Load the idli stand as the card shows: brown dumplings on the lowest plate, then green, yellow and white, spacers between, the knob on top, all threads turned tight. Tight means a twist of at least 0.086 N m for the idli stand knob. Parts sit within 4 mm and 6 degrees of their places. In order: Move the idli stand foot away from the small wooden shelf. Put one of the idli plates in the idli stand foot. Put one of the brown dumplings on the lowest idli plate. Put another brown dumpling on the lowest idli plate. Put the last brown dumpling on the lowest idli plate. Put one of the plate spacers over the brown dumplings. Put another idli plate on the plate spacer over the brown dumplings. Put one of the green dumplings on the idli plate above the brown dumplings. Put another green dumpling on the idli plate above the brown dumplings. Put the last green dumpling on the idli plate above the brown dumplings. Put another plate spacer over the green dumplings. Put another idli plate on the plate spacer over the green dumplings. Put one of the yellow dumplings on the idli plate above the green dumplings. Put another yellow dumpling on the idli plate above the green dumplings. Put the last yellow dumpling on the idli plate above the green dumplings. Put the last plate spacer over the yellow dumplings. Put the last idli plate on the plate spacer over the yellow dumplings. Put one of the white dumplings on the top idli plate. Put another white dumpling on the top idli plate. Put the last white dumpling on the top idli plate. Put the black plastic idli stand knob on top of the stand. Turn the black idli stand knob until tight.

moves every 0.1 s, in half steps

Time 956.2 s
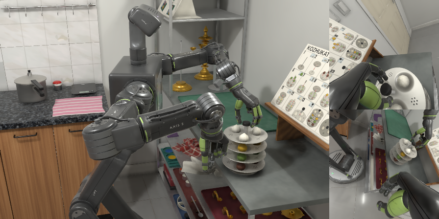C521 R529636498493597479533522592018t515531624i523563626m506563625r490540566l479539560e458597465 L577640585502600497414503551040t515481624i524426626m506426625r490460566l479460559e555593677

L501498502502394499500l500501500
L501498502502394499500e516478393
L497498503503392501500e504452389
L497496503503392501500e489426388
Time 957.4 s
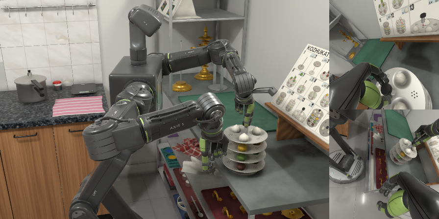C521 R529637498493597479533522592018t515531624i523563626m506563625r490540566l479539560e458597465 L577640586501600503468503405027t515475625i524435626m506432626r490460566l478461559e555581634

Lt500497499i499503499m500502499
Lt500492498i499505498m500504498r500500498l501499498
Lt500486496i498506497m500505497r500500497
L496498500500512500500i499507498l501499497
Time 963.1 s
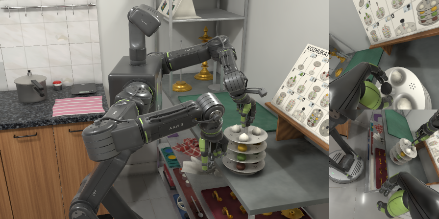C521 R529636498493597479533522592018t515531624i523563626m506563625r490540566l479539560e458598465 L577640586502600502442502419037t515479625i523427626m507427625r490460566l479461559e555579638

L498498505501454502500t500495500i500506500m500505500
L497498503500476500500t500495500i500506500m500505500
Lt500498500i500506500m500505500
L496498501500498500500i500501500m500501500
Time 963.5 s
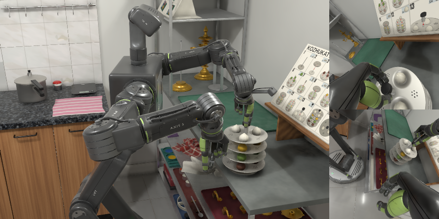C521 R529636498493597479533522592018t515531624i523563626m506563625r490540566l479539560e458598465 L577640586501600502469502405026t515474625i524434626m507433626r490460566l479461559e555581635

Lt500494499i500503499m500502499
Lt501488497i499505498m499505498r500500497l500500498
Lt501486496i499508498m499507497l501500497
Lr500500497
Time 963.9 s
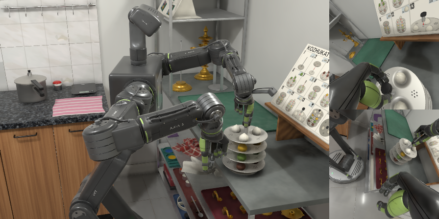C521 R529637498493597479533522592018t515531624i523563626m506563625r490540566l479539560e458598465 L577641586501600503469503405025t515473625i524434626m506433626r490460564l479461558e555581634

Lt501487497i499509498m500508498r500500497l501499497
Lr500500497
Lm500507498l500500498
Lt501486496r500500497l500500498
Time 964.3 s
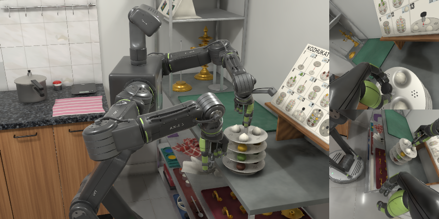C521 R529636498493597479533522592018t515531624i523563626m506563625r490540566l479539560e458598465 L577640586501600503469503405024t516473625i524435626m506434626r490460560l479460554e555581634

hold
Li498508498r500499497l500499498
L497498503500506500500
L496498501500524500500
L496498501500548500500r499499499l500499499
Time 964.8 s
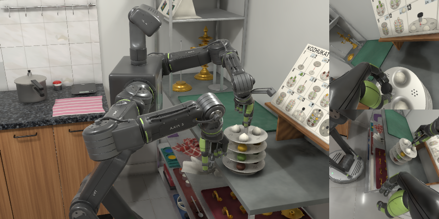C521 R529637498493597479533522592018t515531624i523563626m506563625r490540566l479539560e458598465 L577641586501600503462503408024t516473624i524434626m506434626r490459557l479459552e555581635

L496498501497576499500e494458539
L496498501497598499500e490446557
L494500502498606501500r500498499l500499499
L496500501498608501500
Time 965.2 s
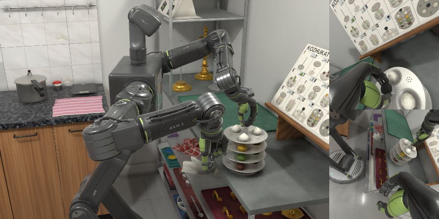C521 R529636498493598479533522592018t515531624i523563626m506563625r490540566l479539560e458598465 L577641586502600501413503450024t516472624i524434626m506433626r490458556l478458551e554573647

L496500501498608501500
L496500501498608501500
L496500501498608501500e491524604
L496500501497604499500
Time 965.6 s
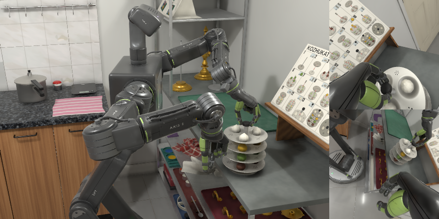C521 R529636498493597479533522592018t515531624i523563626m506563625r490540566l479539560e458597465 L577641586502600499404502528024t515473624i524434626m506433626r490457556l478458551e553576669

L496500501497594499500
L496500501498586501500e487524554
L496500501498580501500
L498500501498576501500
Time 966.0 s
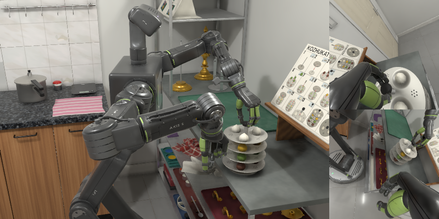C521 R529637498493597479533522592018t515531624i523563626m506563625r490540566l479539560e458597465 L576641586502600498436503577024t514473624i523435626m506433625r490457556l478458551e551581683

L498500501498572501500
L498498501498574501500e514572503
L498498501498580501500e521598488
L498500501498584501500e524604467
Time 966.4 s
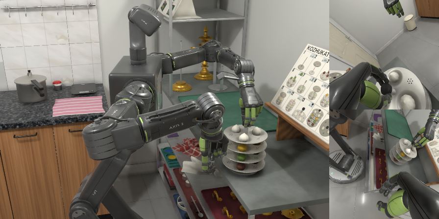C521 R529636498493597479533522592018t515531624i523563626m506563625r490540566l479539560e458597465 L576641586500600497485503599024t515474624i523436626m506434625r490457556l478458551e553595684

L498500501500592500500
L498500501500602500500
L498498501500592500500
L498498501498570501500
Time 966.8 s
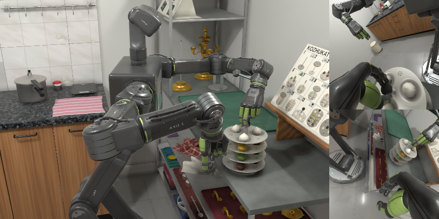C521 R529636498493597479533522592018t515531624i523563626m506563625r490540566l479539560e458598465 L577641586499600497551503586024t516474624i523436626m506435625r490457556l478458551e558605670

L496498501500540500500
L496498501t499485497m500505498
hold
hold
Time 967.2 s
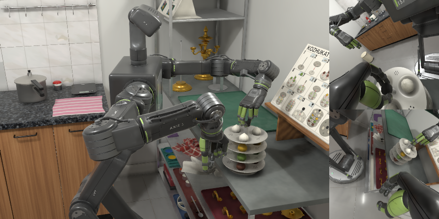C521 R529636498493597479533522592018t515531624i523563626m506563625r490540566l479539560e458598465 L577641586498600497570504571024t516474625i524435626m506435625r490457556l478458551e559606665

L497498499501496502500t499487497i499506498m500504498
L497498499501490502500t500495499i500502499m500502499
L497500499500474500500t500501500i500499500m500499500
L496500500502454499500t500503500i500497500m500497500
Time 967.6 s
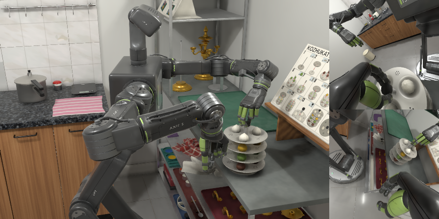C521 R529636498493597479533522592018t515531624i523563626m506563625r490540566l479539560e458598465 L577641586498600497563504577026t516475625i524435625m506435625r490457556l478458551e558606668

L496500500503426501500t500504500i500495500m500495500e485488561
Re500496500 L496500501501406502500t500506499i500491500m500492500r500501504l501502502
L497498503500402500500i500493500l500501502
L497494503500408500500t500502499i500496500r500502507l500501504
